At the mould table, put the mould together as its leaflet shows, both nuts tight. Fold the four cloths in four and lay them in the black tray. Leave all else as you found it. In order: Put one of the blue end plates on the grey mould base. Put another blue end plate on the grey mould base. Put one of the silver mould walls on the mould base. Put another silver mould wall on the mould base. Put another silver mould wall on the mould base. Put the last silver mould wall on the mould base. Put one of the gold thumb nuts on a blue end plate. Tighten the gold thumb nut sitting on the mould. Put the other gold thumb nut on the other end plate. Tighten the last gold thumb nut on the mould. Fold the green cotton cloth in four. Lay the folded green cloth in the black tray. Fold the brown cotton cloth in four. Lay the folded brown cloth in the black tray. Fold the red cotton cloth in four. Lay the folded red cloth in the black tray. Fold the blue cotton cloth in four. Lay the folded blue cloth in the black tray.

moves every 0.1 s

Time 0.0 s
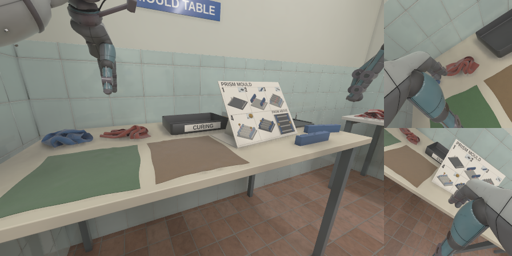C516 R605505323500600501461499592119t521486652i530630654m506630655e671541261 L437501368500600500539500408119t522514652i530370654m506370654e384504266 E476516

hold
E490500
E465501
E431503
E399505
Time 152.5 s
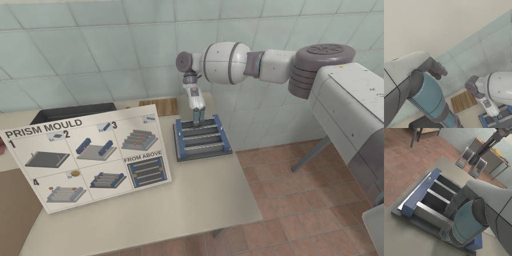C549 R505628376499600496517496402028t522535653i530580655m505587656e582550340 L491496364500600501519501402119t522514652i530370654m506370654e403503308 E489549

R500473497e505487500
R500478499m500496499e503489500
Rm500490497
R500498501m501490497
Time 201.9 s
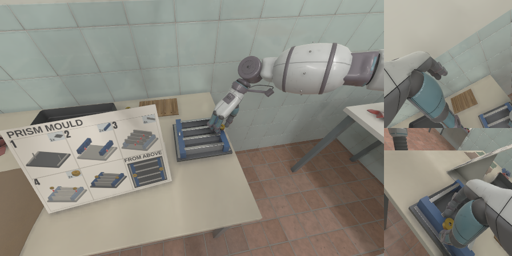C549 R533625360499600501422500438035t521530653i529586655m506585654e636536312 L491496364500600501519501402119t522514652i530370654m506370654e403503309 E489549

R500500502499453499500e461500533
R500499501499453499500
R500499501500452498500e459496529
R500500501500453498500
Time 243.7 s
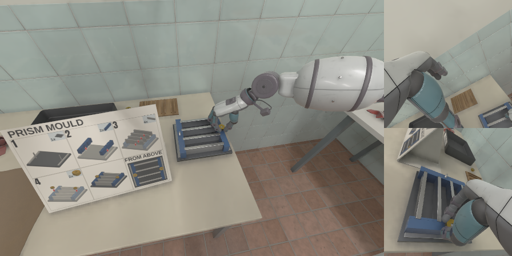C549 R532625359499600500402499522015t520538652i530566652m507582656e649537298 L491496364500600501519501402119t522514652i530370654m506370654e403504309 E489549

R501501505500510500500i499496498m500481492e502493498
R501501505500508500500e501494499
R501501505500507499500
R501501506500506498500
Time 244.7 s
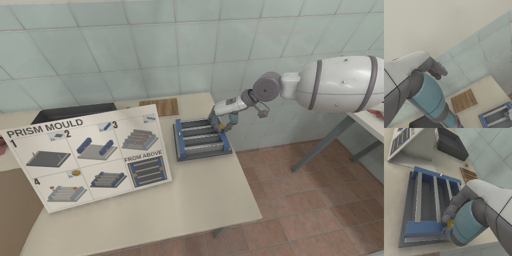C549 R532625359499600500405499531015t518538652i530564651m507583657e650535297 L491496364500600501519501402119t522514652i530370654m506370654e403503309 E489549

R502501506500508499500
R501501506500510499500
R501501506500511499500
R502501506501513498500
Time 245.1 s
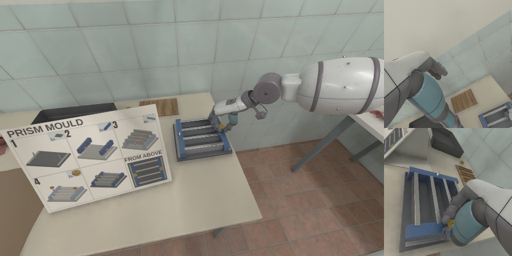C549 R531625359498600499408499539011t521540652i530561650m507583657e650535297 L491496364500600501519501402119t522514652i530370654m506370654e403503309 E489549

R502501507501514498500
R503501507501514499500
R504501508500513499500
R505502508500512499500
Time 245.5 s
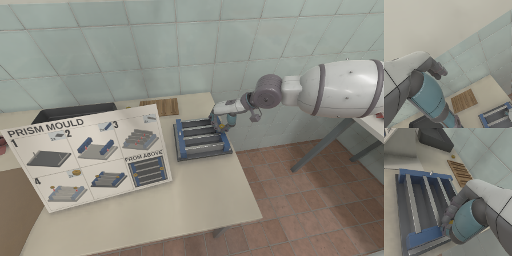C549 R531625359498600499415499553007t524545651i530560650m508583658e651536296 L491496364500600501519501402119t522514652i530370654m506370654e404503309 E489549

R506502508501510498500
R507502508501509498500
R507502509501507498500
hold
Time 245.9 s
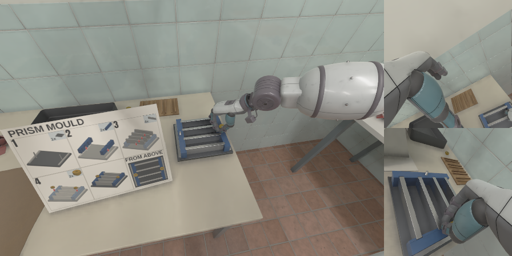C549 R530625359498600499420499560004t524548650i530563650m508581657e651536296 L491496364500600501519501402119t522514652i530370654m506370654e404503309 E489549

R509502508t499509496i499498499m498486494
Rt498502499i500503501m498489495
Rt497494501i500508503m498491496
Rt497490502i501510503m498493496
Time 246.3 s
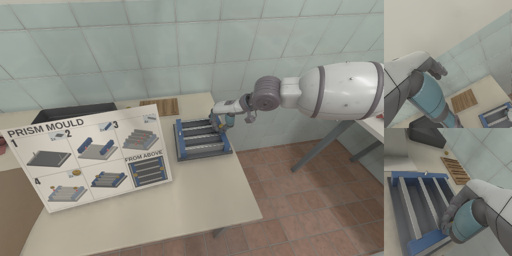C549 R530625359498600499420499560006t524547650i530566652m508581657e651536296 L491496364500600501519501402119t522514652i530370654m506370654e404503309 E489549

Rt498498500i500502501m498490496
Rt499511496i500492497m498486494
Rt501520493i499486495m498484494
hold
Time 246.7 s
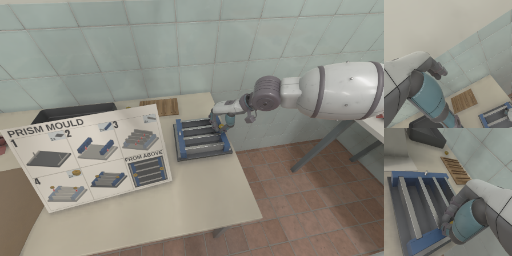C549 R530625359498600499420499560004t525549649i530564651m508582657e651536296 L491496364500600501519501402119t522514652i530370654m506370654e404503309 E489549

Ri500494497
Rt498506498i500498499m498486494
Rt498502499i500501500m498487495
Rt497495501i500507502m498492496
Rt497484503i500517503m498502498
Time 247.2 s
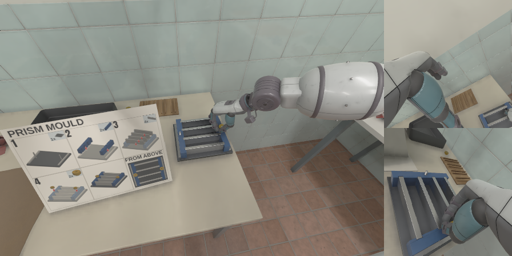C549 R530625359498600499420499560006t525549649i530567652m508582657e651536296 L491496364500600501519501402119t522514652i530370654m506370654e404503309 E489549

Rt496477503i500524503m499506497
Rt496477503m499509499
Rt498487501m498507499
Rt500496500m498505500
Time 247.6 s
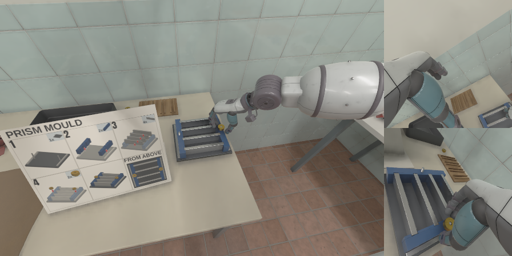C549 R532625360499600500421499562044t521525653i530590655m507588654e651536295 L491496364500600501519501402119t522514652i530370654m506370654e403503309 E489549

hold
Rt500501500i500499500m498503501
hold
hold
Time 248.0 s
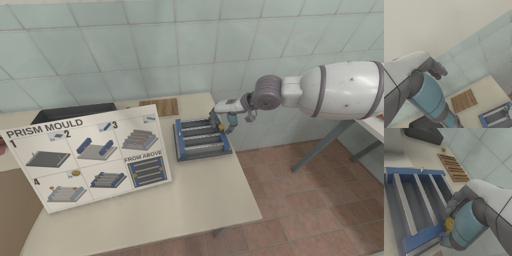C549 R532625360500600500422500562045t521525653i530590655m505590653e651536295 L491496364500600501519501402119t522514652i530370654m506370654e404503309 E489549

hold
R500496500m500503502e499494501
R500490500
R499484500m500501501
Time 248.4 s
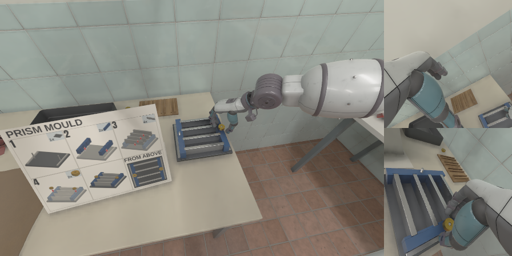C549 R532623360500600500422500562046t521525653i530590655m505593655e651534295 L491496364500600501519501402119t522514652i530370654m506370654e403503309 E489549

R500482500m501498500
R500483500m501497499
R500485500
R500488500
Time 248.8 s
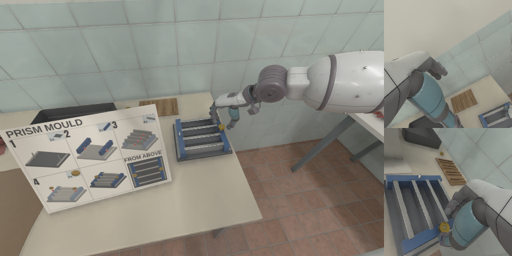C549 R532617360500600500422500562045t521525653i530590655m506590655e652533293 L491496364500600501519501402119t522514652i530370654m506370654e403503309 E489549

R500490500
R500494500
hold
hold
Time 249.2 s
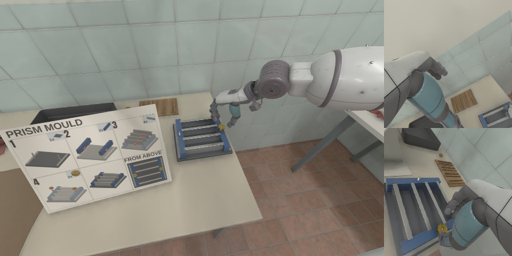C549 R532614360500600500422500562045t521525653i530590655m506590654e652532293 L491496364500600501519501402119t522514652i530370654m506370654e403503309 E489549

hold
R492499505t500503500i500496500m500497500
R483498510500499500500t500504500m500496500
R473496516500497500500e478493527
R468496519500496500500t500503500i500497500m500499500e473491531
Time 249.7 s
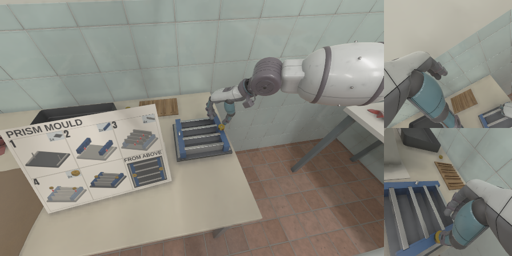C549 R526613364500600500421500561038t521528653i530586655m506587654e647531299 L491496364500600501519501402119t522514652i530370654m506370654e403503309 E489549

R463495521500496500500t500499500i500500499e469490534
R461496522500496500500t500499500i500499500m500499500e467494534
R460494523500496500500t500501500i500501500m500499500e465494533
R460492524501496500500e464493531
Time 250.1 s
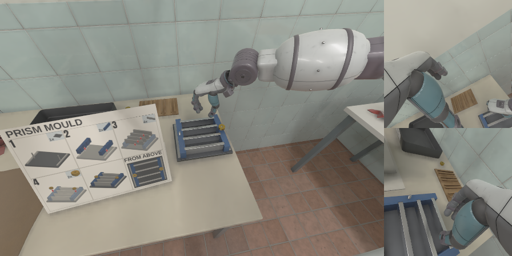C549 R511611372500600499417500556037t521528653i530585655m506586654e634528312 L491495363500600501519501402119t522514652i530370654m506370654e404503308 E489549

R459494523501496500500e464495529
R459494523501497501500m500501500e463496527
R459493524501497501500
R460496523500496500500
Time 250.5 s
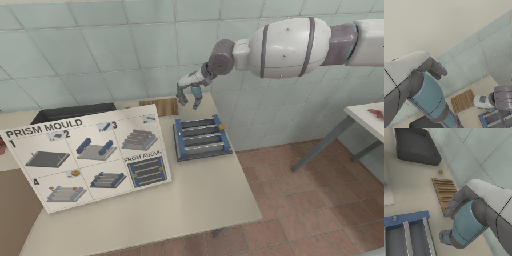C549 R494608382500600500415500552036t521530653i530586655m506586654e619526324 L491496364500600501519501402119t522514652i530370654m506370654e404503309 E489549

R459496522500496500500
R458496520501497500500e460500521
R457499517e459497519
R456500515501501501500
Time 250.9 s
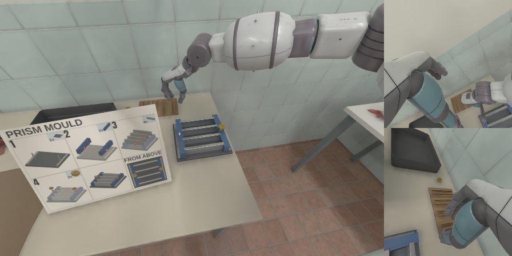C549 R477607390500600499412501548036t521530653i530586655m506587654e603526333 L491496364500600501519501402119t522514652i530370654m506370654e403503309 E489549

R456502513501502501500
R455503513501503500500
R455502513e456499513
R455503513501502500500e454501512
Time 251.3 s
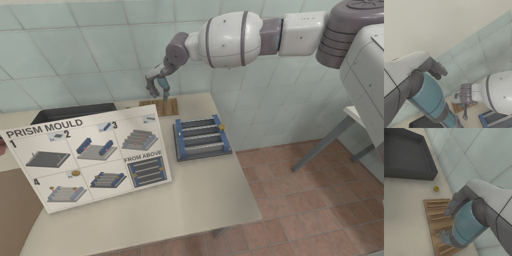C549 R459608395500600499414501551036t521530653i530586655m506587654e585527339 L491496364500600501519501402119t522514652i530370654m506370654e403503309 E489549

R455503513501502500500e454502510
R455503512501503501500e456505508
R455503512e456505506
R455503512501502500500e455506504
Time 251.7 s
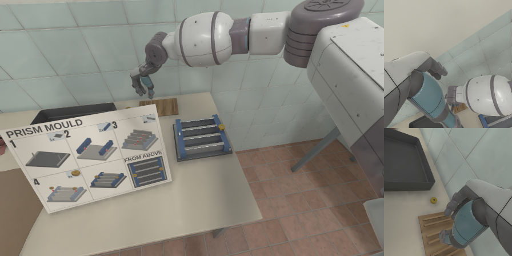C549 R441609400500600499415500553036t521530653i530586655m506587654e567529343 L491496364500600501519501402119t522514652i530370654m506370654e403503309 E489549

R454502512501502500500e452507503
R455503512501502500500e452508501
R458506512501502500500e454510499
R461509511501502500500e456511497
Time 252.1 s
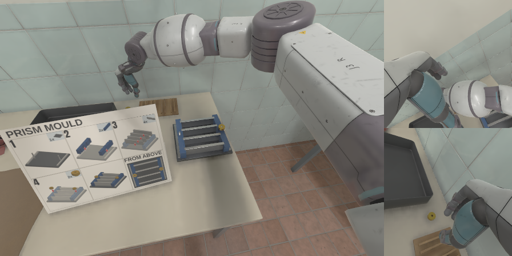C549 R423610405500600499417501555036t521530653i530586655m506587654e547532344 L491496364500600501519501402119t522514652i530370654m506370654e404503309 E489549

R468515507501502501500
R475519505
R484523503
R489523501
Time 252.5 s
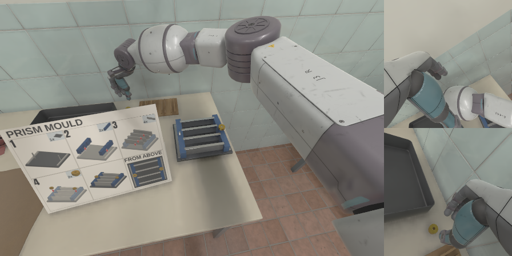C549 R412617407500600499418500557036t521530653i530586655m506587654e534539342 L491496364500600501519501402119t522514652i530370654m506370654e404503309 E489549

R494521500
R495517499
R497510499
R499503500
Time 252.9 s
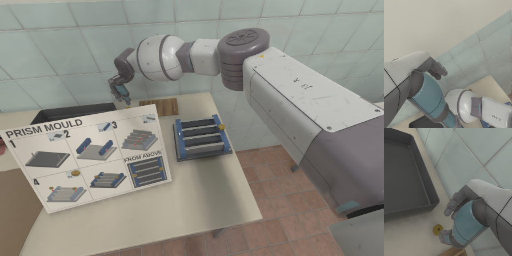C549 R410624407500600500418500557036t521530653i530586655m506587654e531543342 L491496364500600501519501402119t522514652i530370654m506370654e403503309 E489549

hold
hold
R501504500e498498500
R500508500
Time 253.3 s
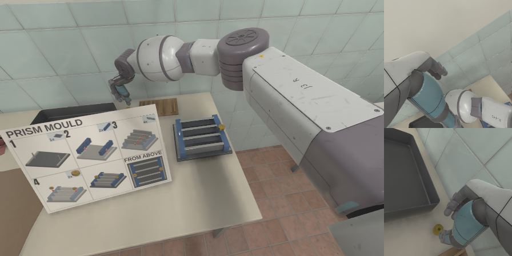C549 R410625407499600500418500557036t521530653i530586655m506587654e531543342 L491496364500600501519501402119t522514652i530370654m506370654e403503309 E489549

R500511500
R500513499
R500515500
R500516500
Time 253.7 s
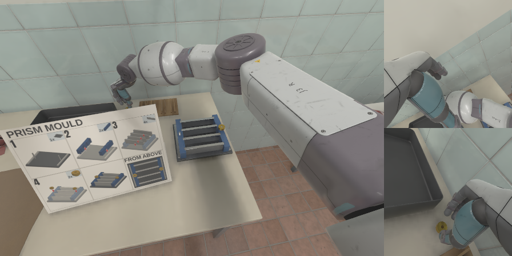C549 R410631407499600500418500557036t521530653i530586655m506587654e531546341 L491496364500600501519501402119t522514652i530370654m506370654e403503309 E489549

R500515499
R499514499
R499513499
R500511500
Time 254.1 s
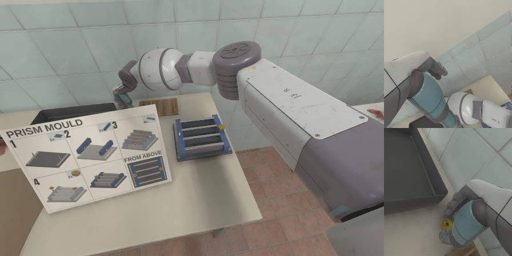C549 R410636406499600500418500557036t521530653i530586655m506587654e530550341 L491496364500600501519501402119t522514652i530370654m506370654e403503309 E489549

R500507500
R500506500
hold
hold
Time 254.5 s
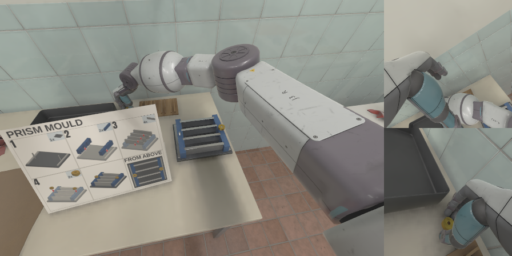C549 R410638407499600500418500557036t521530653i530586655m506587654e529551341 L491496364500600501519501402119t522514652i530370654m506370654e403503309 E489549

hold
Rt500501500i500499500m500498500
Rt500504500i500495500m500495500
hold
Rt500504500i500495500m500495500
Rt500503500i500495500m500495500
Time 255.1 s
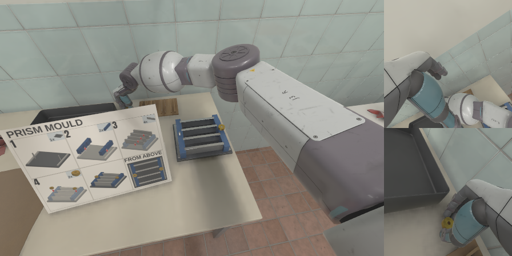C549 R410638407499600500418500557027t522534653i530581655m506581654e529551341 L491496364500600501519501402119t522514652i530370654m506370654e403503309 E489549

Rt500503500i500495500m500495500
R500501500t500499500i500498500m500495500
Ri500500499m500495500
R500501500500500499500m500495500
